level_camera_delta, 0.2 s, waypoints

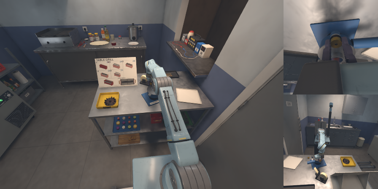R 74 601 763, 0 100 0, 86 0 51, 25. Base. Head -6 44. Camera 1582, 0 70 72, 100 0 0

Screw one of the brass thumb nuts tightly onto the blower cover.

R500499501500504500494 B500500500
